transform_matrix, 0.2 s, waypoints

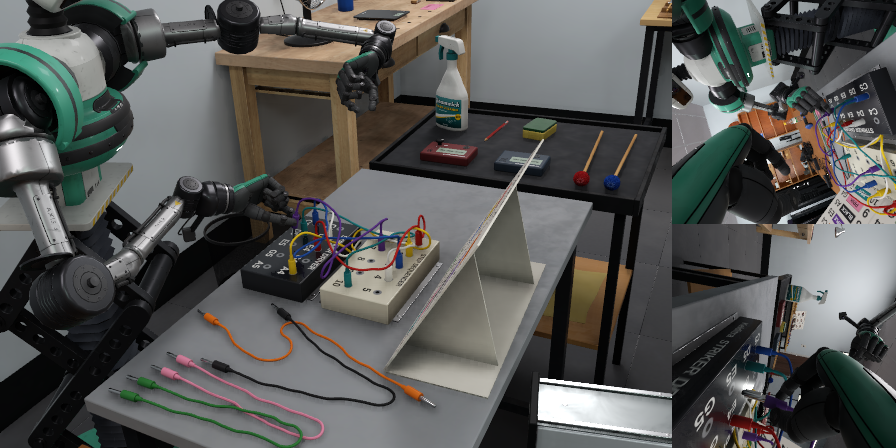R 409 26 908, 87 -12 -48, 20 97 12, 1, tips 15 36 125, 16 59 127, 6 45 63, -10 43 56, -22 42 51. L 563 202 1074, 26 -86 -43, 95 30 -1, 8, tips 15 -30 124, 15 -63 125, 6 -43 74, -10 -40 66, -22 -39 59. Base. Camera 580 -1249 1550, -6 89 -46, 100 3 -7
right matrix: -0.454 0.203 0.868 0.409 0.206 0.971 -0.120 0.026 -0.867 0.124 -0.483 0.908; gripper: 0.001; thumb: 0.015 0.036 0.125; index: 0.016 0.059 0.127; middle: 0.006 0.045 0.063; ring: -0.010 0.043 0.056; little: -0.022 0.042 0.051
left matrix: -0.139 0.955 0.263 0.563 0.409 0.297 -0.863 0.202 -0.902 -0.012 -0.431 1.074; gripper: 0.008; thumb: 0.015 -0.030 0.124; index: 0.015 -0.063 0.125; middle: 0.006 -0.043 0.074; ring: -0.010 -0.040 0.066; little: -0.022 -0.039 0.059
base: 0.000 0.000 0.000

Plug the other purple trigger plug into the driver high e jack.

right matrix: -0.455 0.203 0.867 0.408 0.205 0.971 -0.120 0.026 -0.867 0.124 -0.484 0.906; gripper: 0.000; thumb: 0.016 0.053 0.119; index: 0.019 0.040 0.119; ring: -0.010 0.043 0.055; little: -0.021 0.042 0.051
left matrix: -0.139 0.955 0.263 0.563 0.409 0.298 -0.863 0.202 -0.902 -0.012 -0.431 1.074; gripper: 0.009; thumb: 0.015 -0.029 0.125; index: 0.015 -0.063 0.126; ring: -0.010 -0.040 0.065; little: -0.021 -0.040 0.059
